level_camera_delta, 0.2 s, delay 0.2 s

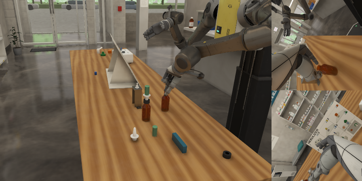R 112 177 1373, -28 17 -95, -84 43 32, 104, tips 9 -9 133, 25 111 135, 7 112 135, -11 112 131. L 150 400 979, -37 92 9, -8 7 -99, 15, tips 15 -28 134, 16 -72 136, 7 -47 76, -11 -45 67. Base. Camera 500, 1 38 93, 100 -1 0

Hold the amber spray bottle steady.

R459537438508483511472t503516501i500485500m500484500r500484500 L457451515500491499498t500498500i500502500m500500504r500501503 B500500500
